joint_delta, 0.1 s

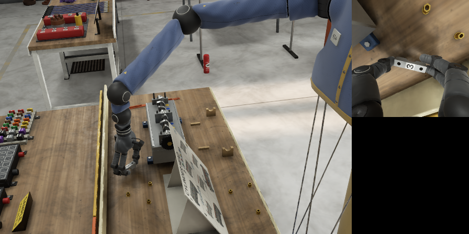R joints 81 26 -111 67 -65 2 80, 903 -237 37, 0 -1 -100, 61 79 0, 65, tips 0 -48 176, 15 31 169, -15 47 171. Torso joints 890. Base. Camera 873 1090 1081, -12 -84 -52, -98 17 -5

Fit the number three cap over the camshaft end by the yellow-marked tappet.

R535510486532484516453484t500519497i500497499m500479496 T504 B500500500
